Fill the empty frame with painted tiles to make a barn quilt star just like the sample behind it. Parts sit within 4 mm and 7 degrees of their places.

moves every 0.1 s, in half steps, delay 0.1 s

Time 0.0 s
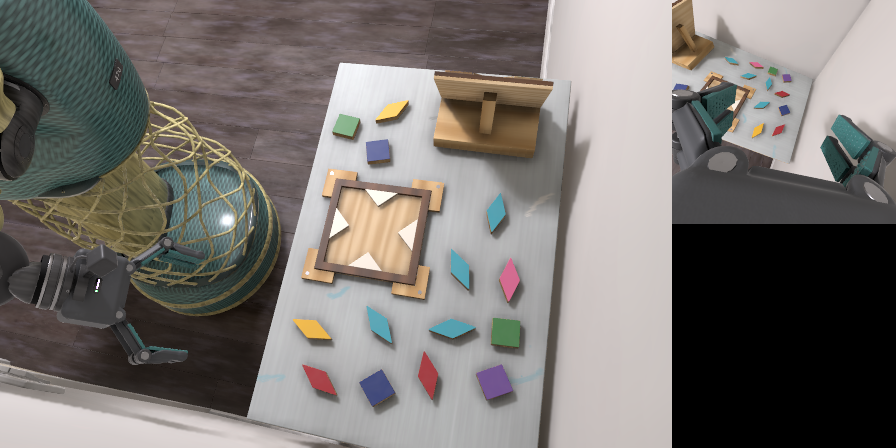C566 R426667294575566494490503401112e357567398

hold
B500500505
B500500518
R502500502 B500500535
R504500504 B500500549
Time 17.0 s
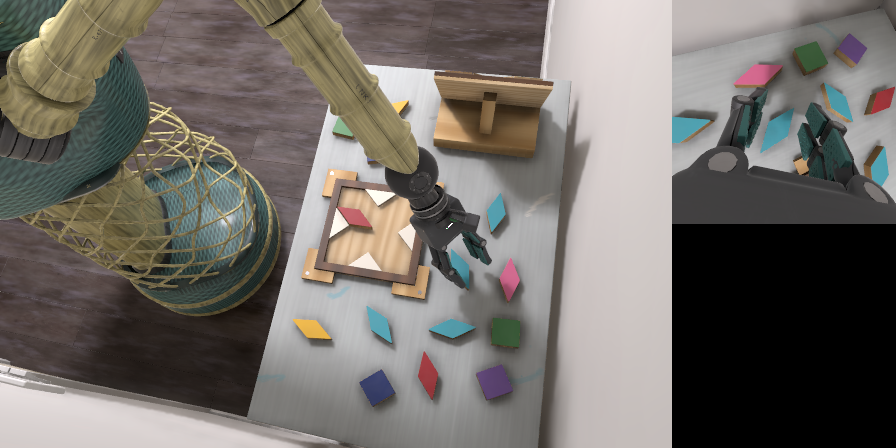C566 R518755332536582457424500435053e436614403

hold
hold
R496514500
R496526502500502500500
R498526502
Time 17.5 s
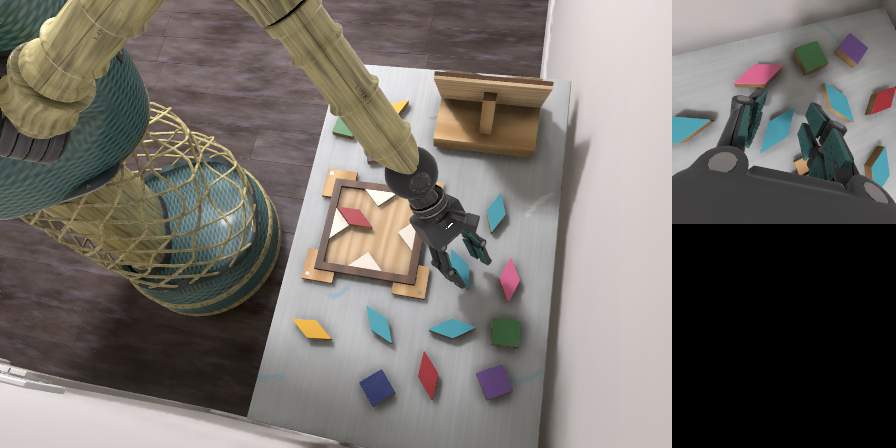C566 R518756332537582457424500435053e436615404

R500520502500500500475
R498510500
R498504500
hold
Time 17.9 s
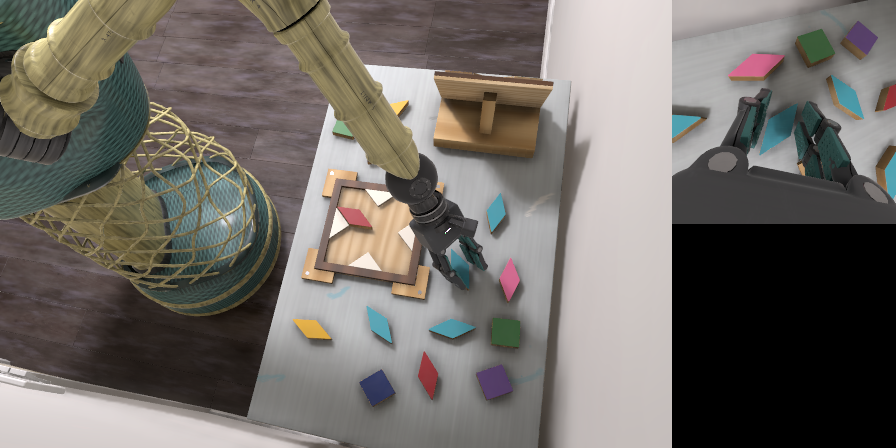C566 R518761332536582456423500436034e439619405

hold
hold
R500500500500500500490
hold
hold
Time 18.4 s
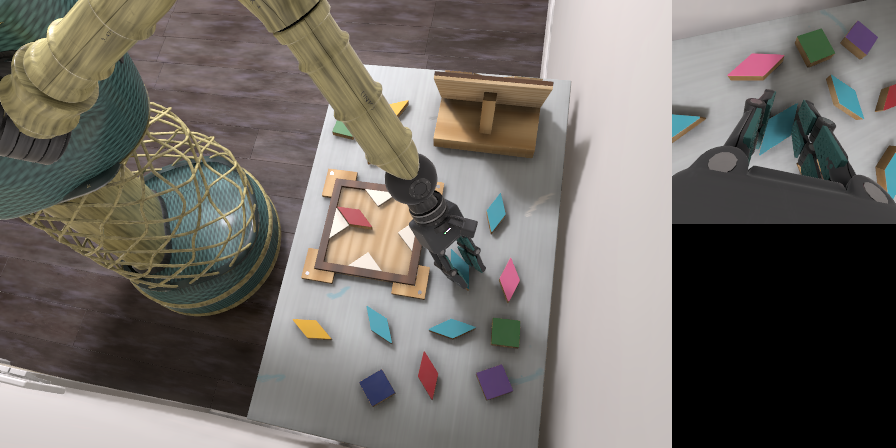C566 R518761332536582456423500436034e439619405

R500482502500498500500
R496464502500494500500
R480454509500482500500
R463454517500470498500
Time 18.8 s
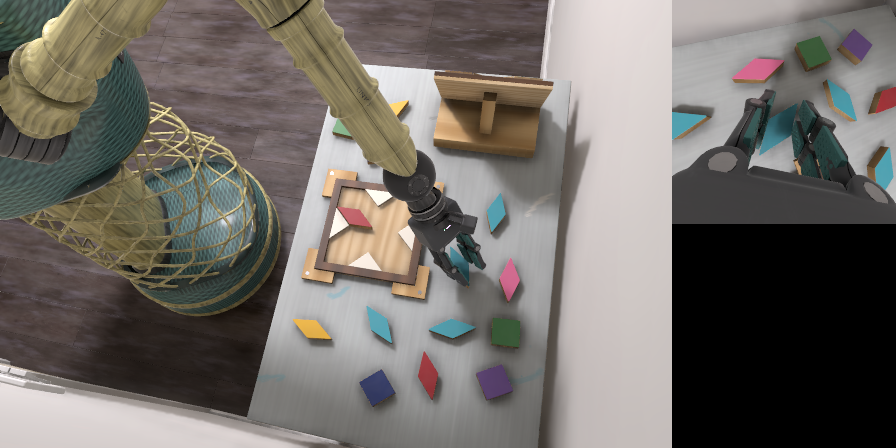C566 R517756332538582458426500433034e437615404

R455466520500466498500
R453482520500464500500
R455494520500464502500e475466481
R455496520502464502500e479470477
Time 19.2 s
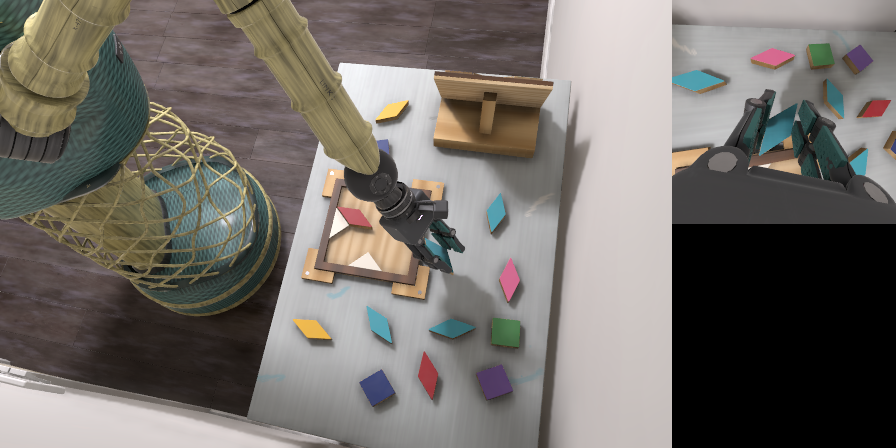C566 R507750337548582469446500416034e429605404

R455498520502464500500e483476479
R457498520500464500500e485480477
R457500518500464500500
R457500518500464500500
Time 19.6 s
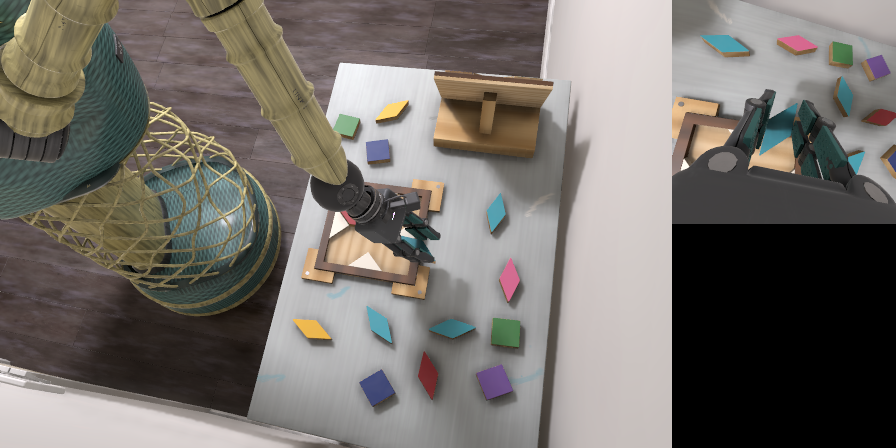C566 R498749341555582483472500404034e425600400

R457500518502464500500
R459500519502464502500
R459500519500464502500e487484462
R457500518500464500500e487486466
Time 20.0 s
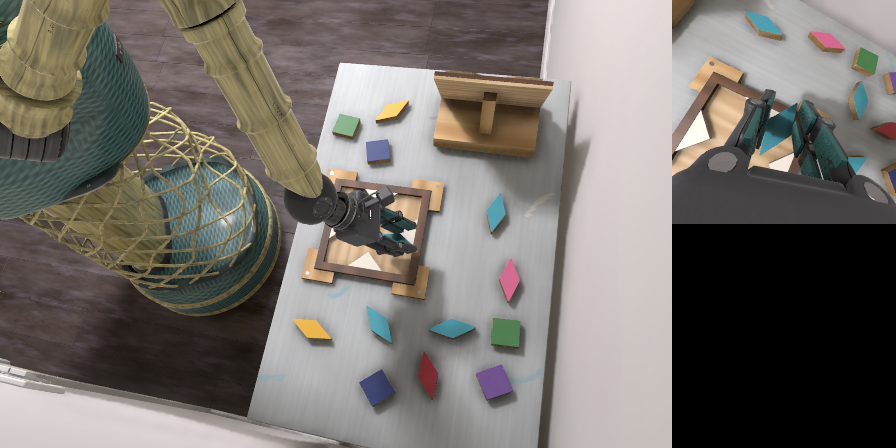C566 R488749345557582499499500400034e422597395

R455500520500464500500e489488466
R455500520500464500500
R453500520502464500500
R449504522502464502500
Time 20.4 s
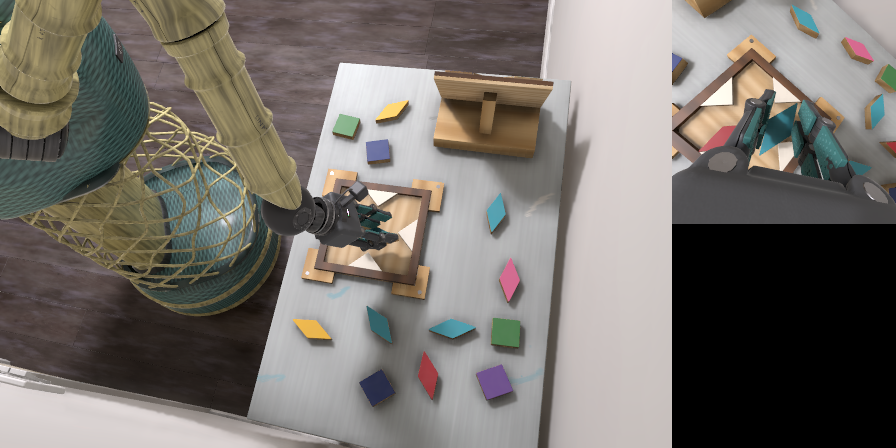C566 R478749350555582514526499403034e420594389

R447508522500464502500
R449512522500468500500
R461516517500478500500
R478516509500486500500
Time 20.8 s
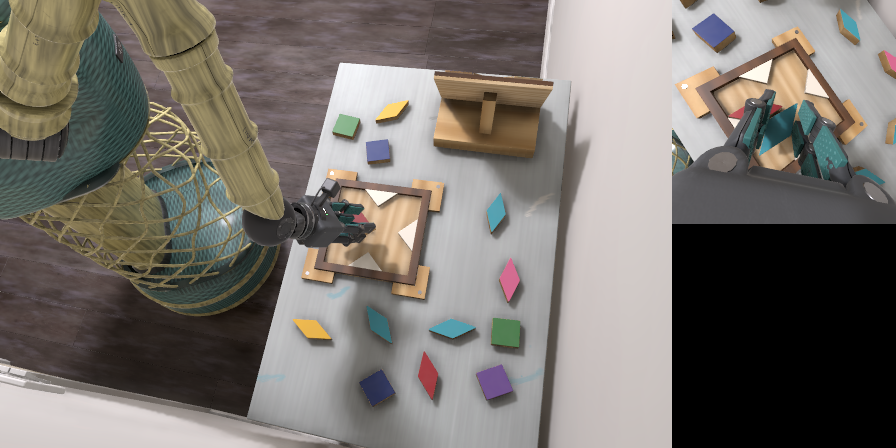C566 R467751354550582528549500413034e419593385

R492512504
R498506502
hold
hold
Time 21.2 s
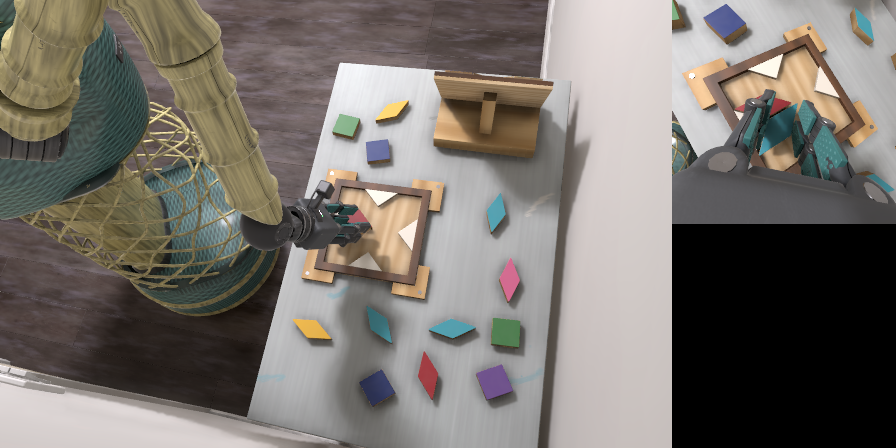C566 R465754355549582530553500415034e421595383

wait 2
R500502502
R498506504
R498510504
R500510502
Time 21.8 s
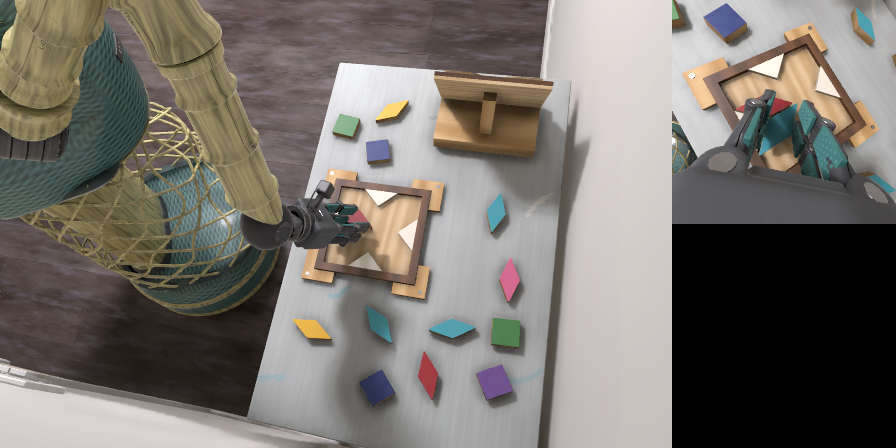C566 R465754356548582530553500415034e422596384

R500508502
R500508502
R500508502e504506492
R500510502
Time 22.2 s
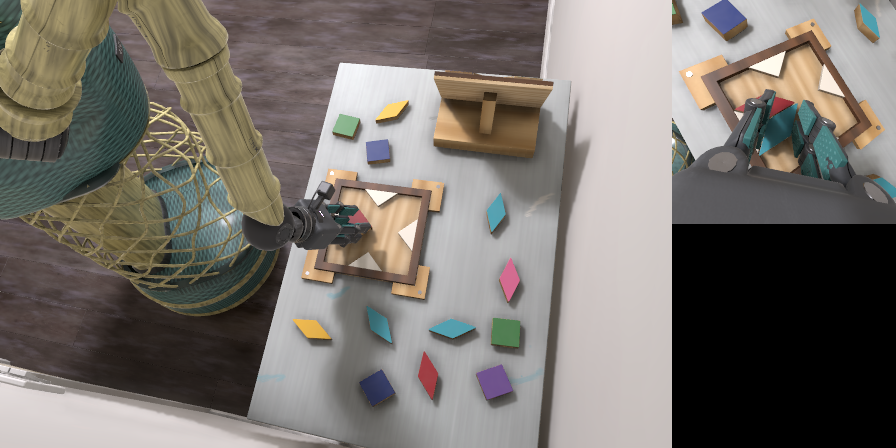C566 R465756356549582530553500415034e424598383

R500510502
R500510502
R500506502
hold
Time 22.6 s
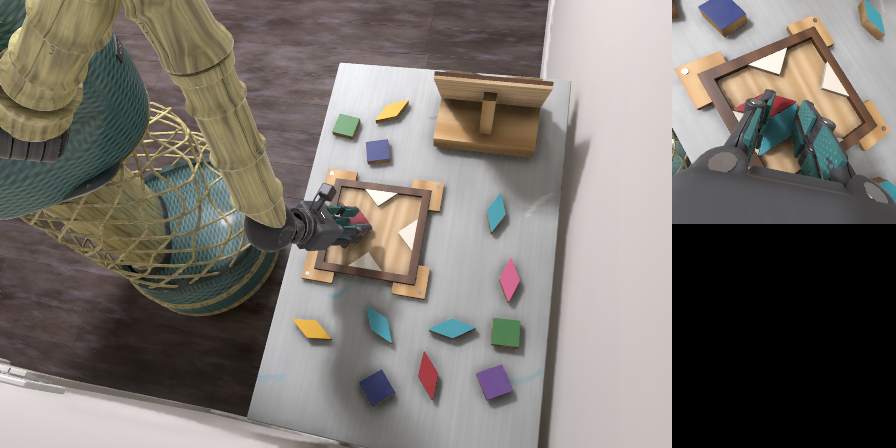C566 R465759356548582530553500415034e425599382

hold
R500500502500500500510
R500500502500500500507
hold
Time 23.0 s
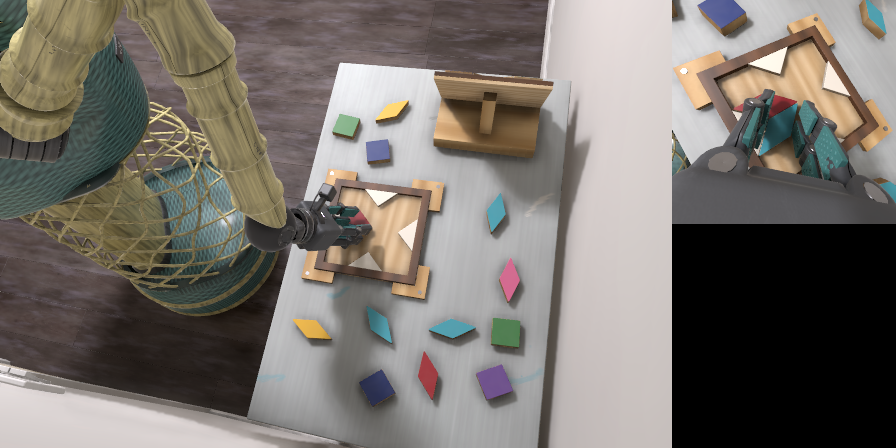C566 R465759356548582530553500415042e425599382

hold
R500492500
R500476500500498500500
R516464503
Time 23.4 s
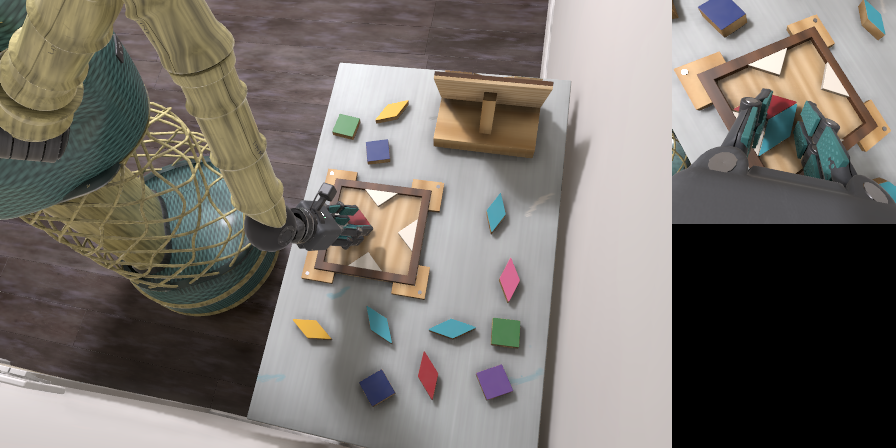C566 R466758356548582530553500415041e425599383

R548460506500494500500
R576468509500490500512
R592482509500490500500e508508504
R598494510500488500500e520520501
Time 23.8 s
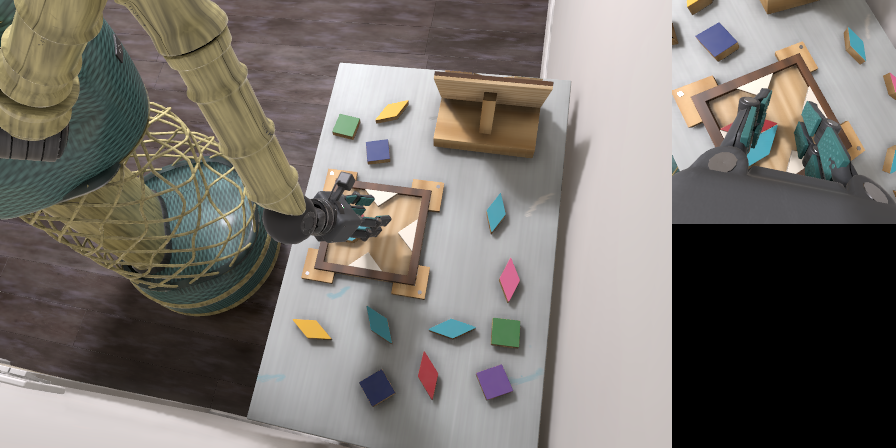C566 R478751358547582533557500418050e421595385

R600496510500488500500
R598498512500488498500
R598498512500486498500
R598498510500486498500
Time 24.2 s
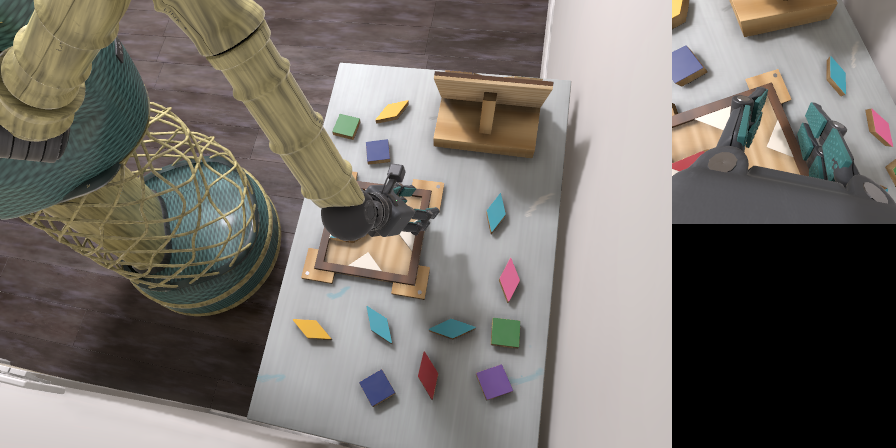C566 R500750360543582537565500424053e427601386

R600498510500488498500
R600500512500488498500
R598502512500488498500
R590506509502490498500
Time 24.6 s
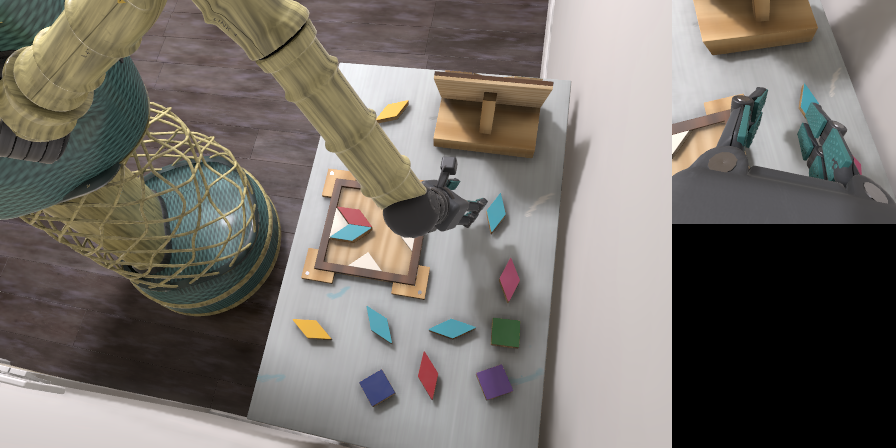C566 R522750362539582542573500431053e435611389

R578512507502492498500
R558518506500494498500
R532518505
R512514502
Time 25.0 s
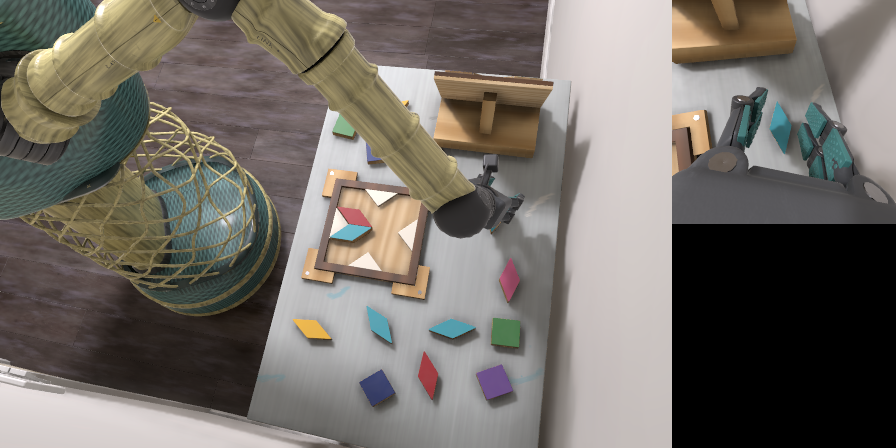C566 R537754364536582545577501436053e443623389

hold
hold
R498500500500500498500
hold
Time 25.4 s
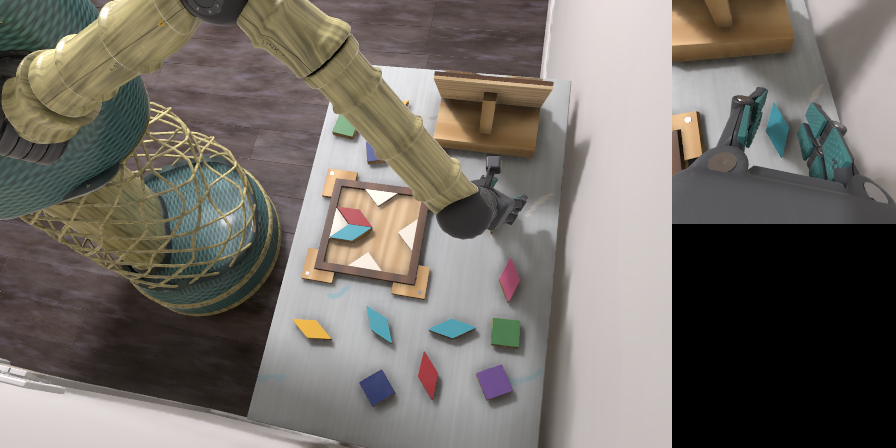C566 R538755364537582544577500436053e444625388

hold
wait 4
R498498502
hold
hold
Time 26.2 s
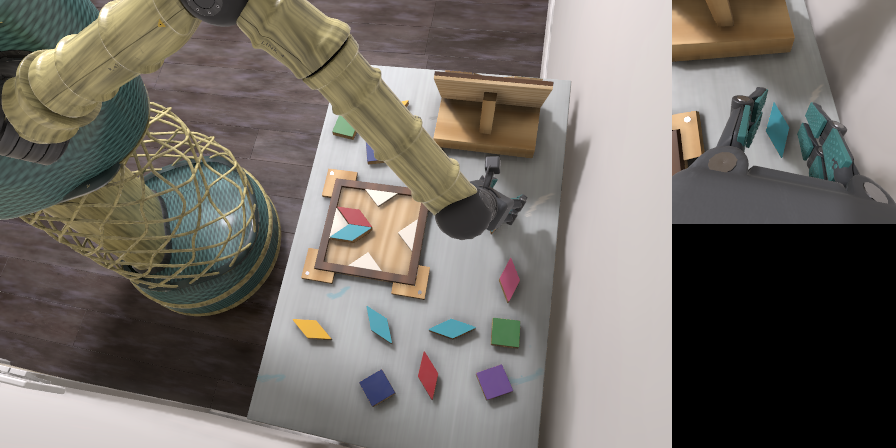C566 R538755364537581544577500436053e444625388

R500498500
R500500500
R500510500
R500524498
R500526498
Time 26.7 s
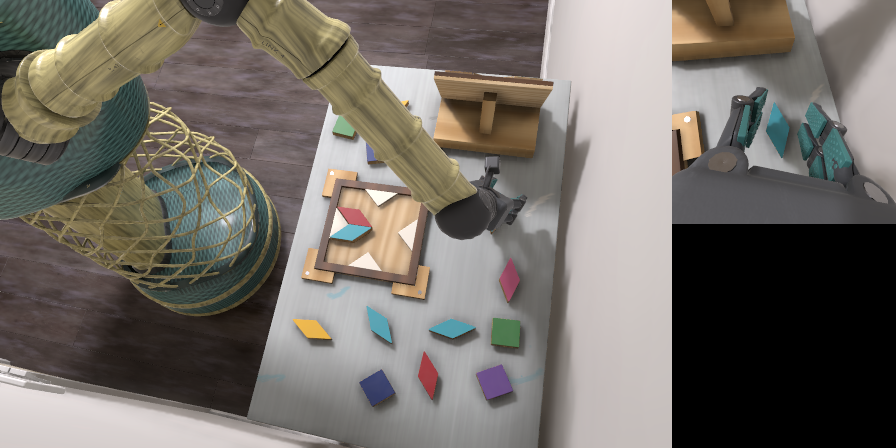C566 R538756364537581544577500436053e444625388

R498520500500500500475
R498510502
R498504502
hold
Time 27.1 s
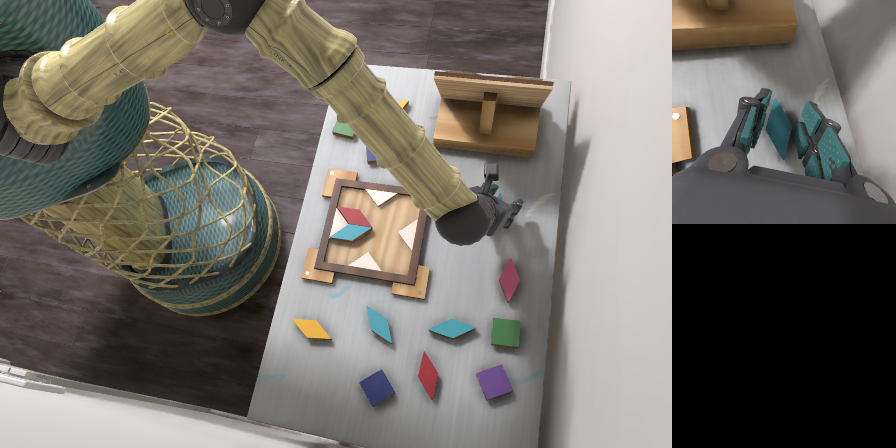C566 R538760363537581545577500436034e446628387

hold
R500484502
R494466502500498500490
R468450505500494500500e474454501
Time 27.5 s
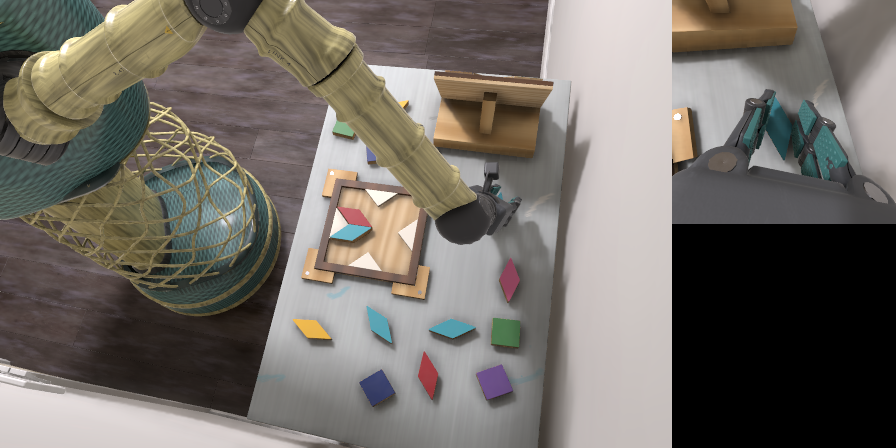C566 R538758363537581545577500436034e445628387

R438448508500488500500e464440499
R414462509500482500500e462440497
R402484510500478502500e466450495
R395496512500476502500
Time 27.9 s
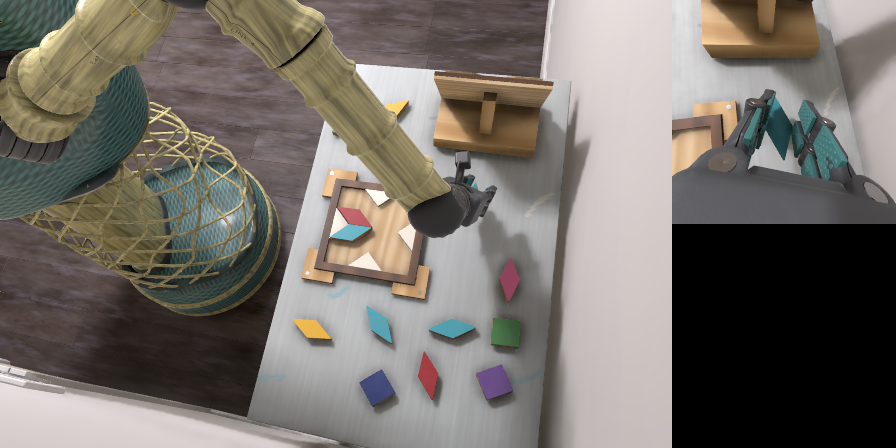C566 R523749365533581548583499444034e438616387

R395498512500474502500
R393498512500474502500
R393500512500474502500
R393502512500476502500
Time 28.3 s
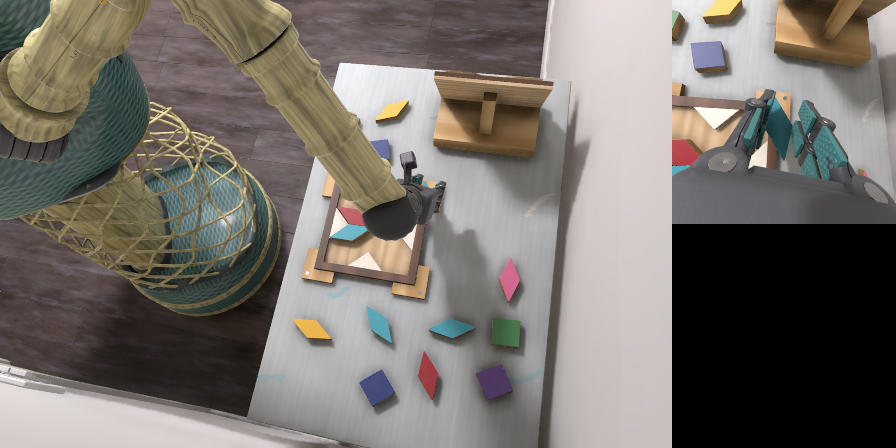C566 R500749368524581553592499460034e431607385

R398504510502478502500
R408508511502480502500
R424512509500484502500
R450518506
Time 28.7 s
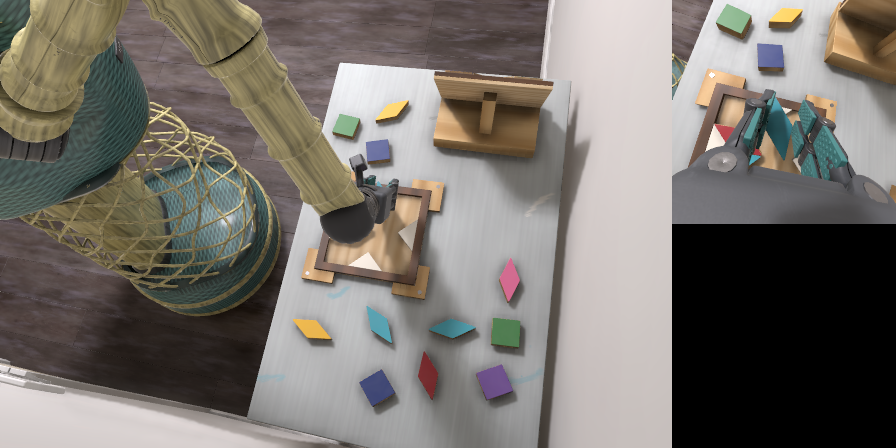C566 R479750370516581556597499474034e426601383

R474518503500496502500
R490512502
hold
R498502500
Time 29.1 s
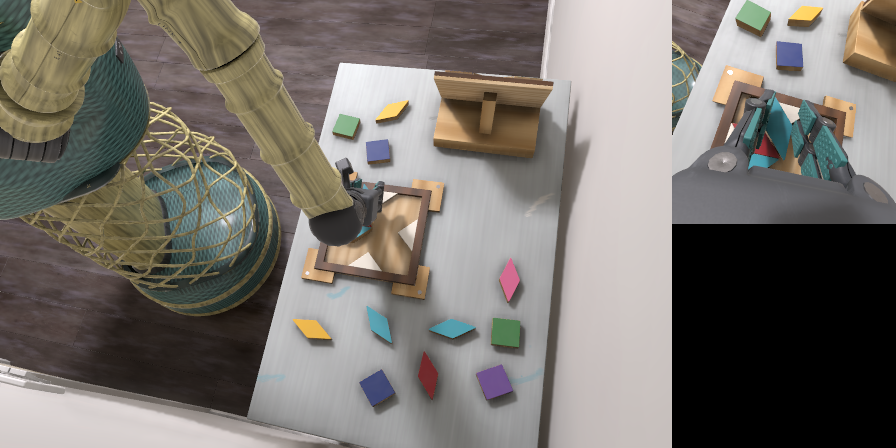C566 R474753371513581557597500477034e426601381

hold
hold
hold
R500500502
R498504502500498500500
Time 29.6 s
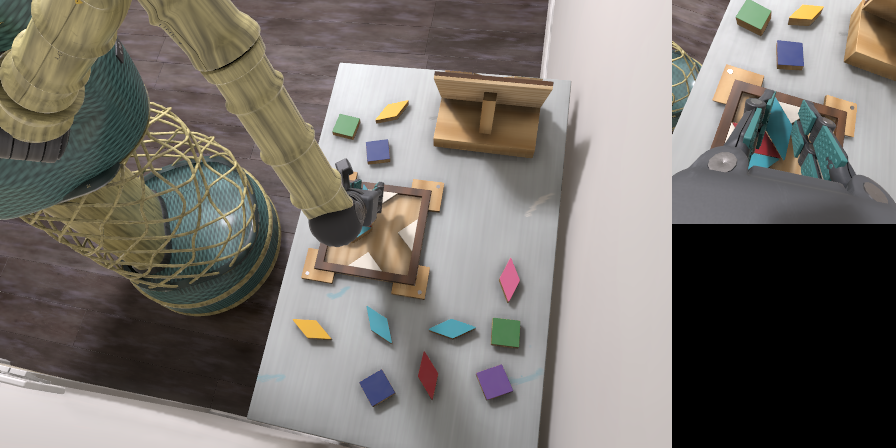C566 R474753370513581557597500477034e426601381

R498508500
R500510500
R500510500
R496508500
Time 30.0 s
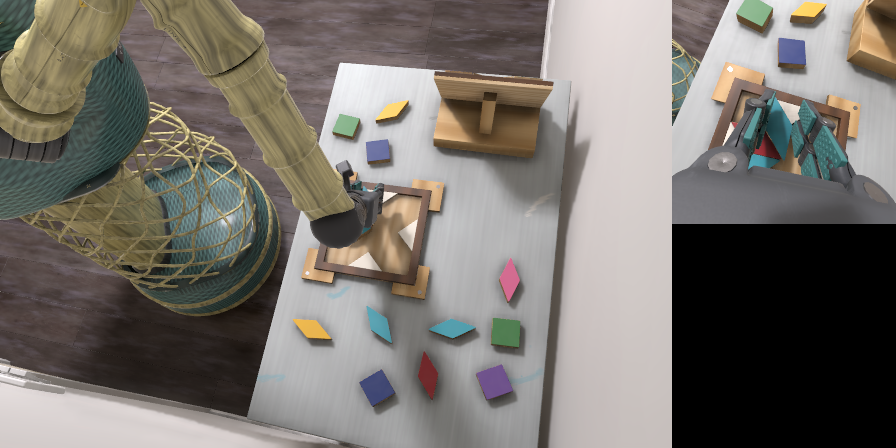C566 R474755370513581557598500478034e427602381

R496508500
R498510500
R500510500
R502510502
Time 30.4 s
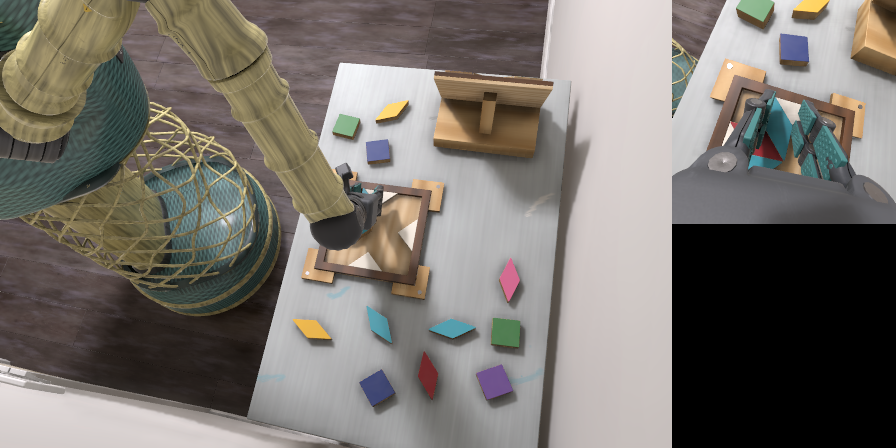C566 R473757370513581557598500478034e429603380

R500508502
hold
R500500502
hold
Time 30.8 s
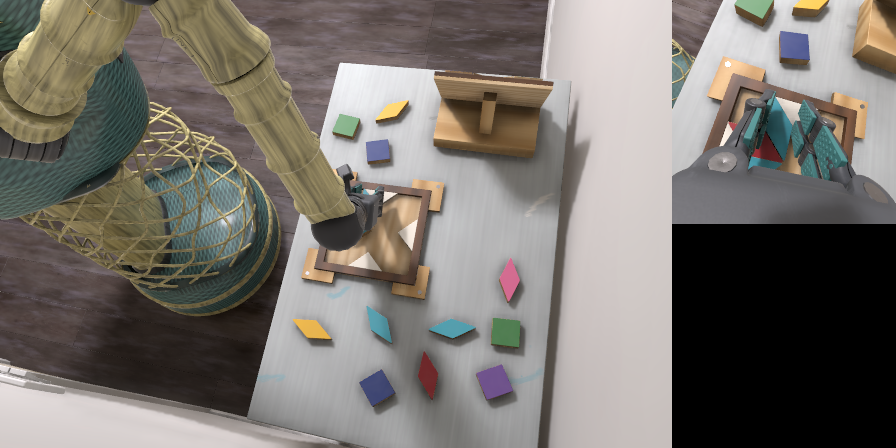C566 R474759371513581557598500478034e429604379

hold
hold
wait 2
R500500500500500500510
R500500500500500500507
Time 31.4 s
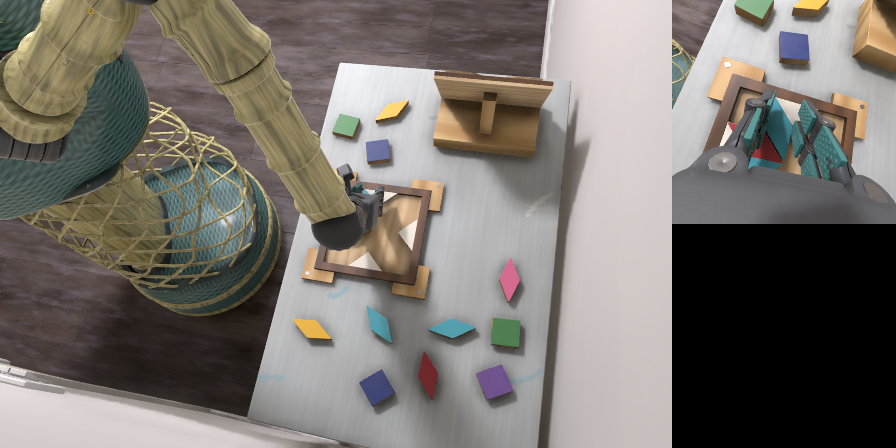C566 R474759371513581557598500478034e429604379

hold
hold
R498494502
R498482502
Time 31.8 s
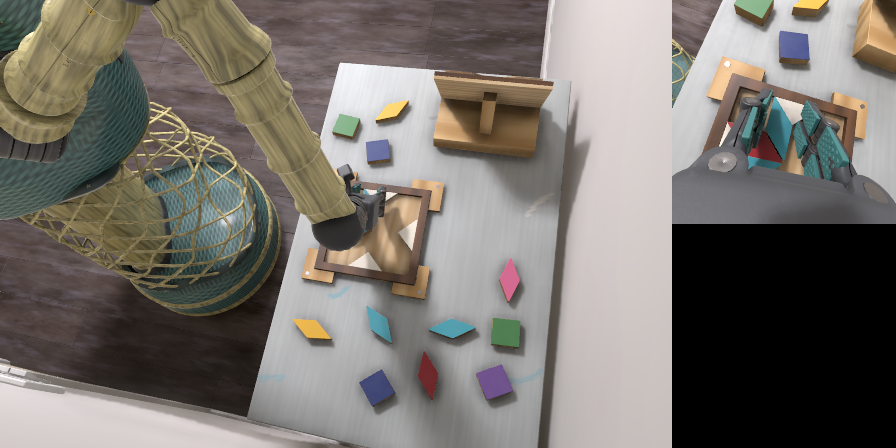C566 R474759371513581557598500478041e429605379

R502468510500502500500
R509462538498508500500
R516464567498512500512
R521476585498516500500
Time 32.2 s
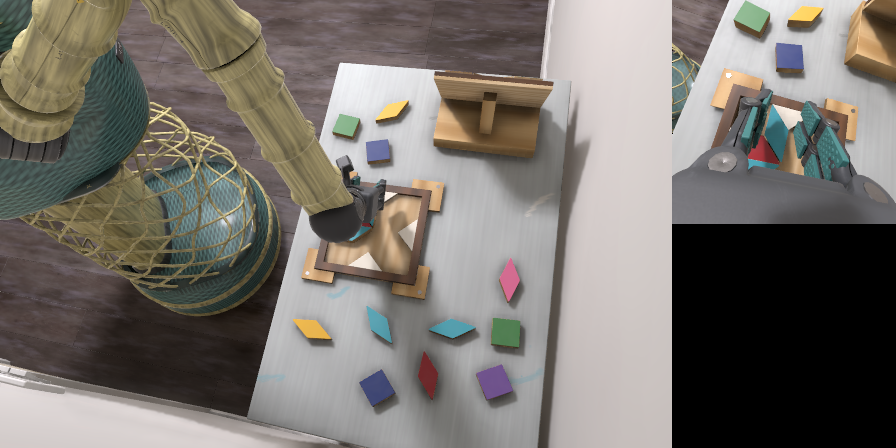C566 R475753374514581556597500475041e426600384

R525490593498520500500
R525498595500522500500
R523498595500522500500
R522498597498522502500
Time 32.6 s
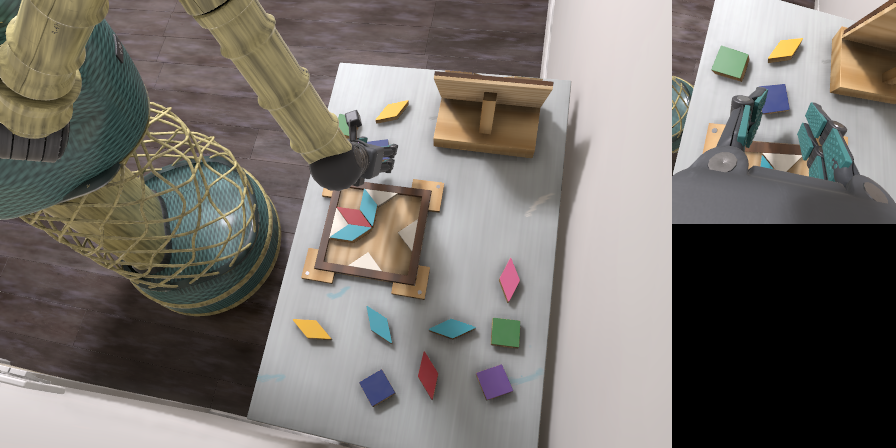C566 R479750391521582553593500464053e421596398

R522500597498522500500
R525502595500520500500
R523504591500518500500
R519510579500516500500
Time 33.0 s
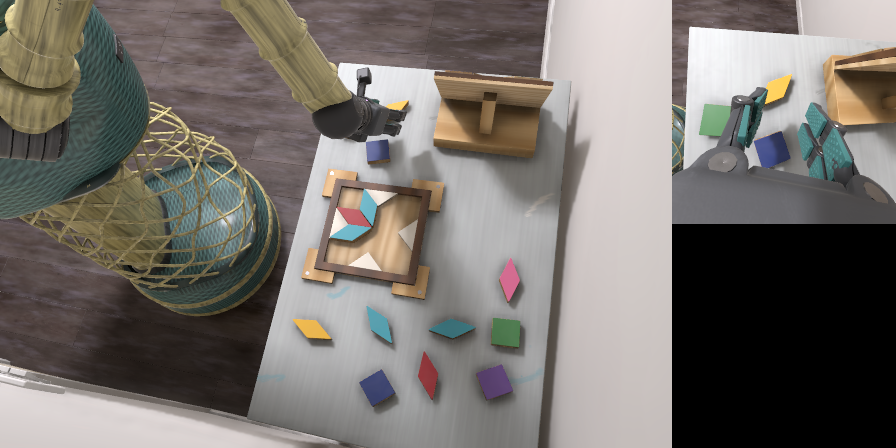C566 R485750415529583547585500447053e418596414

R514516563500512500500
R509520538
R505518516500502500500
R502510504
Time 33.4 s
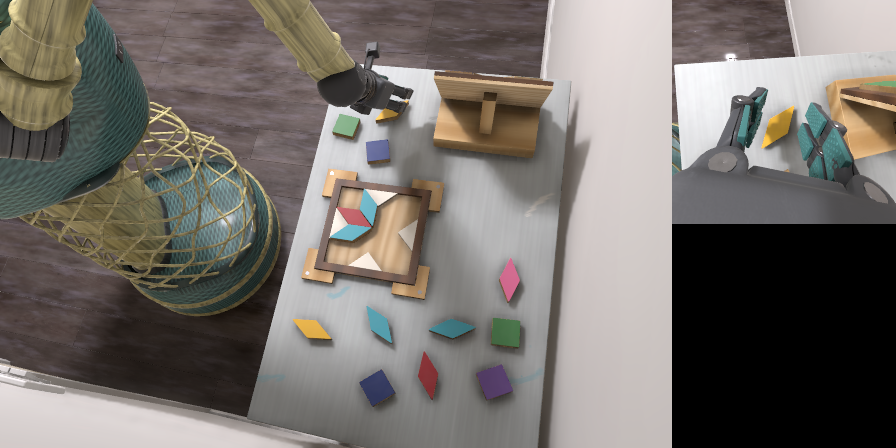C566 R488753428533584544580500440053e417599424

R500502502
hold
hold
hold
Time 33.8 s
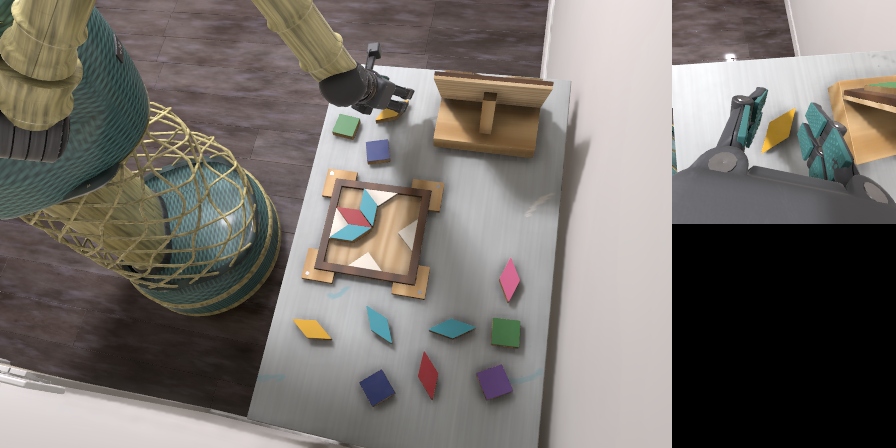C566 R489755429533584544580500439053e418600425

hold
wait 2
R498500498
hold
R500500500
